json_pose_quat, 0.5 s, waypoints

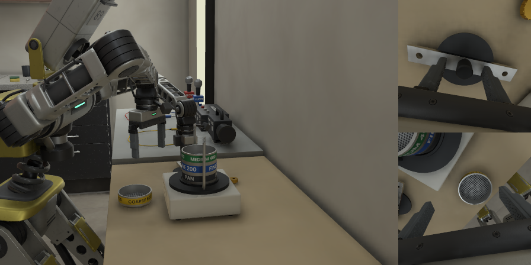R 299 34 952, 1 0 -100, -45 -89 0, 110. L 381 285 815, 0 0 -100, 41 -91 0, 60. Base. Camera 537 -1068 1298, -8 96 -26, 100 8 0
{"right": {"position": [0.299, 0.034, 0.952], "rotation": [0.001, -0.972, 0.233, -0.003], "gripper": 0.110}, "left": {"position": [0.381, 0.285, 0.815], "rotation": [0.002, 0.978, 0.210, 0.000], "gripper": 0.060}, "base": [0.000, 0.000, 0.000]}

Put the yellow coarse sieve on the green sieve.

{"right": {"position": [0.251, 0.035, 0.869], "rotation": [0.001, -0.966, 0.260, 0.000]}}
